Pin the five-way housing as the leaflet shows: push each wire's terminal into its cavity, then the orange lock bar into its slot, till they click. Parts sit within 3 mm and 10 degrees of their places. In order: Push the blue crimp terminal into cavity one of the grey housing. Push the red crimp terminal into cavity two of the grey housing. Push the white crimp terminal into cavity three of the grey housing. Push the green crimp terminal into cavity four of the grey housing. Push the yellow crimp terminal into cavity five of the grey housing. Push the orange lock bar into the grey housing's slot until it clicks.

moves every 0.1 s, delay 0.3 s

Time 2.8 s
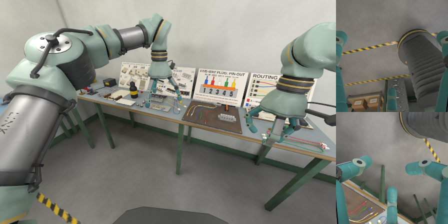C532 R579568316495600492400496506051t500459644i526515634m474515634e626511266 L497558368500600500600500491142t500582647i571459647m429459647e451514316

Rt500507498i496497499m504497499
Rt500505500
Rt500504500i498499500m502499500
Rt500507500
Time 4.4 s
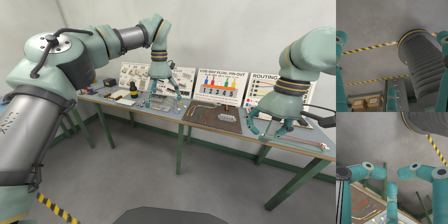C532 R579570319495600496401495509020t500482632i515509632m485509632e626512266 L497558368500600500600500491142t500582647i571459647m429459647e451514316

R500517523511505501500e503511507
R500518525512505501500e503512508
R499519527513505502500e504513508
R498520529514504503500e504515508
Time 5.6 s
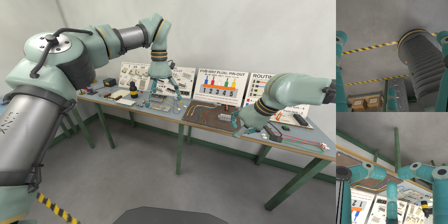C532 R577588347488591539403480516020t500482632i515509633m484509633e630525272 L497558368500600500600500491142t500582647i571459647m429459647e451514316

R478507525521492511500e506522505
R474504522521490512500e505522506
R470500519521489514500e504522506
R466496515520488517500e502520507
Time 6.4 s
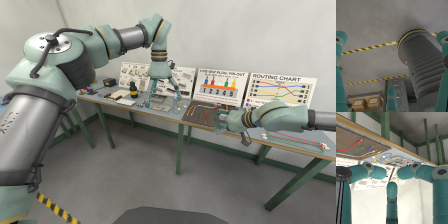C532 R561591364457559568412454485020t500482632i515509633m484509633e634537275 L497558368500600500600500491142t500582647i571459647m429459647e451514316

R463484493505482524500e495512512
R465485488501480523500e494511513
R468488483497479521500e493509513
R471492477494477519500e492509514
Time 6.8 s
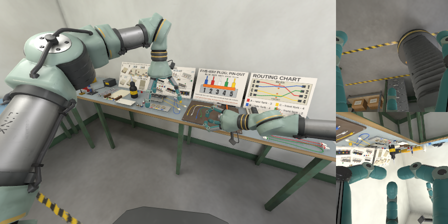C532 R550587365436540566428439467020t500482632i515509633m484509633e633541277 L497558368500600500600500491142t500582647i571459647m429459647e451514316

R475497472490476516500e491507514
R479502467487475513500e491508514
R484506463484474510500e491509514
R488510460482473506500e490509515
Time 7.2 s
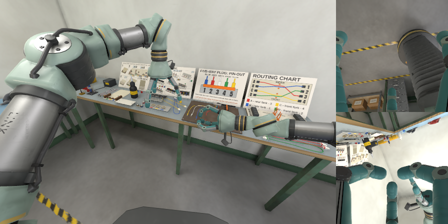C532 R540583360415524548453424455020t500482632i515509633m484509633e632544280 L497558368500600500600500491142t500582647i571459647m429459647e451514316

R493512457480472502500e489507515
R497514455478472497500e489504514
R502516454476473492500e488501514
R506517455476474487500e487498514
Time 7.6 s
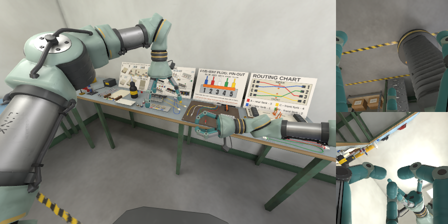C532 R534585348404520518474412459020t500482632i515509633m484509633e630546284 L497558368500600500600500491142t500582647i571459647m429459647e451514316

R511516458478476482500e487498514
R514515463480479478500e488496512
R518513469483482475500e488493511
R520511474485485473500e487490511
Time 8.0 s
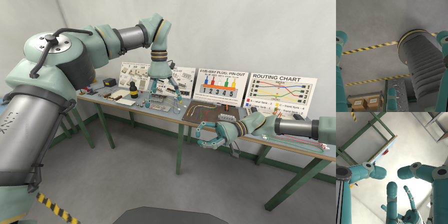C532 R535591332405528484477406476020t500482632i516509633m484509633e627546287 L497558368500600500600500491142t500582647i571459647m429459647e451514316

R521509480488488471500e487488510
R522507485490491470500e487486509
R522506489493493470500e487487509
R522504493495495471500e488486507
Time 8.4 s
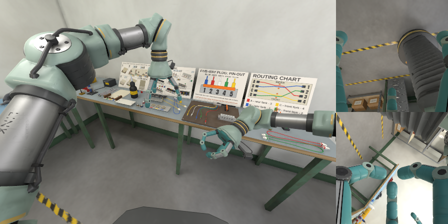C532 R542596322421545459456411487020t500482632i515509633m484509633e624544290 L497558368500600500600500491142t500582647i571459647m429459647e451514316

R522503496496497472500e488487507
R522501499498499474500e489488506
R521500500499500475500e489488506
R520498502500501477500e490489505
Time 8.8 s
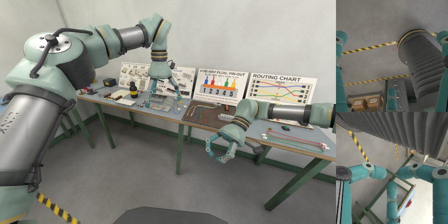C532 R550599318442564449430429490020t500482632i515509633m484509633e621540291 L497558368500600500600500491142t500582647i571459647m429459647e451514316

R518497503500502479500e491491505
R516496503500503481500e492493504
R513496503501503483500e493494504
R511496503501503486500e493495504
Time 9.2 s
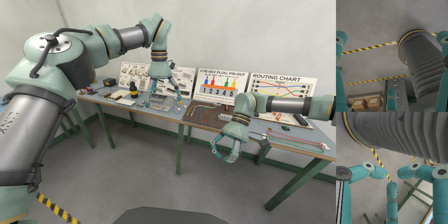C532 R558600319461576448414450491020t500482632i515509633m484509633e619536292 L497558368500600500600500491142t500582647i571459647m429459647e451514316

R509496502501502489500e494495503
R507497502501502491500e494496503
R505497501501501493500e495498503
Re496499503
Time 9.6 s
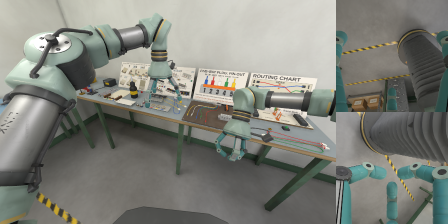C532 R562599320473582450406466494020t500482632i515509633m484509633e617533293 L497558368500600500600500491142t500582647i571459647m429459647e451514316

hold
hold
hold
hold
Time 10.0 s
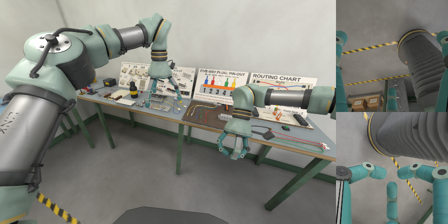C532 R565599321479585451404473495020t500482632i515509633m484509633e616532293 L497558368500600500600500491142t500582647i571459647m429459647e451514316

B502500500
B506500500
B512500501
B518501502
B523501502
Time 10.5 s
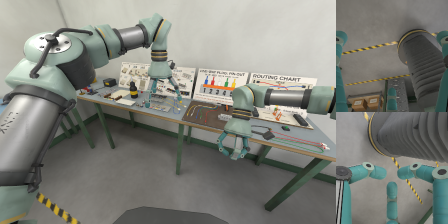C532 R565599321479585451404473495020t500482632i515509633m484509633e616532293 L497558368500600500600500491142t500582647i571459647m429459647e451514316

B528501502
B534501503
B538502503
B542502503
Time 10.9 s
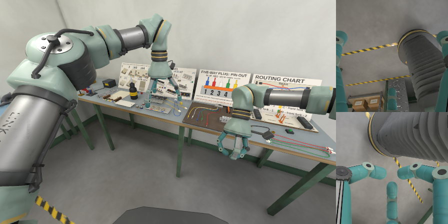C532 R565599321479585451404473495020t500482632i515509633m484509633e616532292 L497558368500600500600500491142t500582647i571459647m429459647e451514315

B546502504
B549502505
B552502504
B554502504
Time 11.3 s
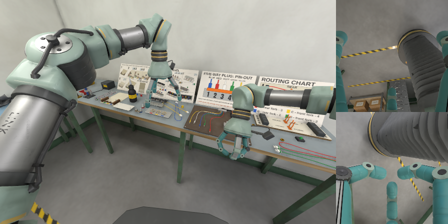C532 R565599321479585451404473495020t500482632i515509633m484509633e616532291 L497558368500600500600500491142t500582647i571459647m429459647e451514314

B555502505
B555502505
B556502505
B556502504
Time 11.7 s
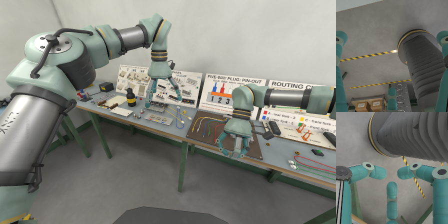C532 R565599321479585451404473495020t500482632i515509633m484509633e616532290 L497558368500600500600500491142t500582647i571459647m429459647e451514313

B555502504
B553503504
B550503505
B548502504
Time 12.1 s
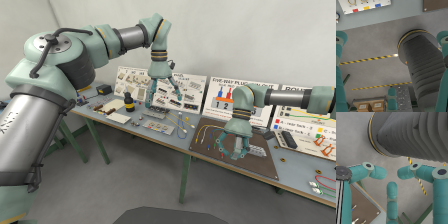C532 R565599321479585451404473495020t500482632i515509633m484509633e616532293 L497558368500600500600500491142t500582647i571459647m429459647e451514316

B544501504
B541501503
B536501503
B532501503
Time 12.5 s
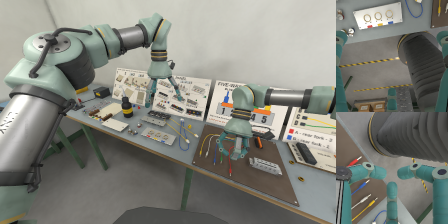C532 R565599321479585451404473495020t500482632i515509633m484509633e616532290 L497558367500600500600500491142t500582647i571459647m429459647e451514313

B526501502
B521501502
B515501501
B510501501
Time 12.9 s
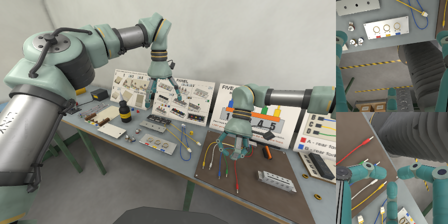C533 R565599321479585451404473495020t500482632i515509633m484509633e616532291 L497558367500600500600500491142t500582647i571459647m429459647e450514314

hold
hold
hold
hold
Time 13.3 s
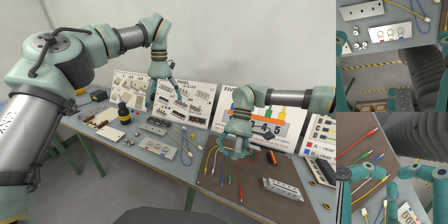C533 R565599320479585451404473495020t500482632i515509633m484509633e616532292 L497558367500600500600500491142t500582647i571459647m429459647e450514315

hold
hold
hold
hold
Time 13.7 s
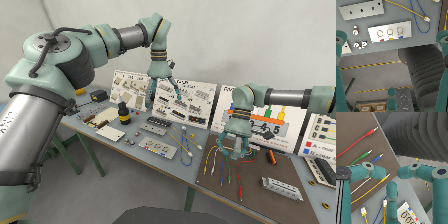C532 R565599321479585451404473495020t500482632i516509633m484509633e616532293 L497558368500600500600500491142t500582647i571459647m429459647e451514316

hold
R499508499
R500519501
R501534502
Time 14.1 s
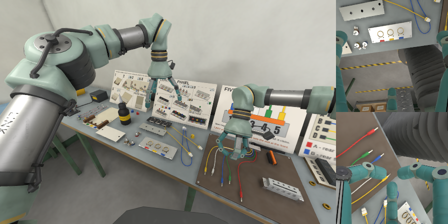C532 R565599321479585451404473495020t500482632i515509633m484509633e616532293 L497558368500600500600500491142t500582647i571459647m429459647e451514316

R501545503
R501553502
R500555501501501500500
R500549501
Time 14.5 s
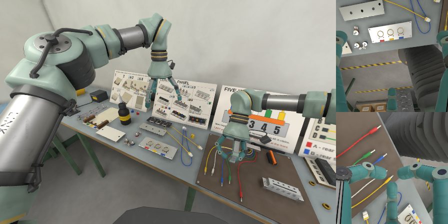C532 R565606322479585451404473495020t500482632i515509633m484509633e616535294 L497558368500600500600500491142t500582647i571459647m429459647e451514316

R500539500
R500527500
R499519499
R498512497
